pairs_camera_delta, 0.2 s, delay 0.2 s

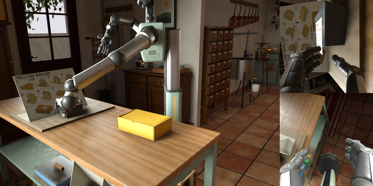R -343 -366 2067, -38 90 23, 30 -12 95, 100, tips 0 -60 145, 23 58 147, 0 58 147, -23 58 147. L -464 93 1365, -46 22 86, 23 97 -12, 30, tips 0 25 145, 23 -23 147, 0 -23 147, -23 -23 147. Base. Camera 510, -3 -97 -25

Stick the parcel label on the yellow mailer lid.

R: position x=+1 y=+0 z=+0 rotation rx=+0.0 ry=+0.0 rz=+0.1 grip=-1 thumb thumb_x=+0 thumb_y=+1 thumb_z=+0 index index_x=+0 index_y=+0 index_z=+0 middle middle_x=+0 middle_y=-1 middle_z=+0 ring ring_x=+0 ring_y=-1 ring_z=+0 | L: position x=-17 y=-5 z=+26 rotation rx=+0.0 ry=-0.5 rz=-0.2 thumb thumb_x=+0 thumb_y=+0 thumb_z=+0 index index_x=+0 index_y=+0 index_z=+0 middle middle_x=+0 middle_y=+0 middle_z=+1 ring ring_x=+0 ring_y=+0 ring_z=+0 | base forward=+0 left=+0 turn_left=+0.0
